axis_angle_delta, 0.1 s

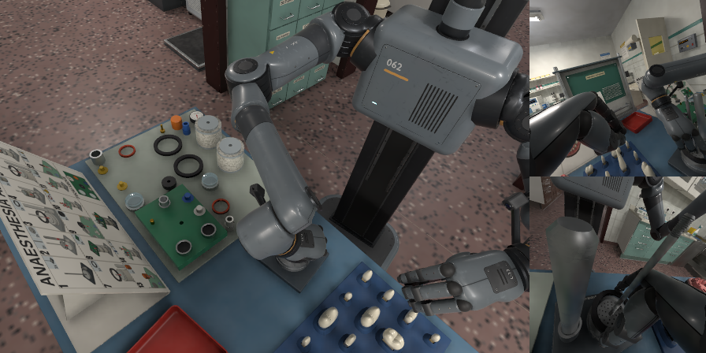R 506 -23 66, -13 -20 -97, -74 67 -5, 51, tips 17 2 125, 28 92 127, 6 45 63, -14 43 56. L 529 177 235, 23 -53 -82, -84 32 -44, 0, tips 16 -38 123, 24 -49 124, 6 -50 124, -13 -51 121. Base. Camera 849 101 723, -53 -35 -77, -62 78 7

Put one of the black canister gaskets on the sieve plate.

right position: 0.2 0.0 -0.6; rotation: 0.96 0.27 -0.04 0.2; gripper: 3.6; thumb: 0.1 0.5 0.1; index: 0.0 -0.4 0.1; middle: 0.0 0.0 0.0; ring: 0.0 0.0 0.0
left position: 0.0 0.0 0.0; thumb: 0.0 -0.3 -0.1; index: 0.0 -0.2 0.0; middle: 0.0 0.0 -0.1; ring: -0.1 -0.1 0.0
base: 0.0 0.0 0.0
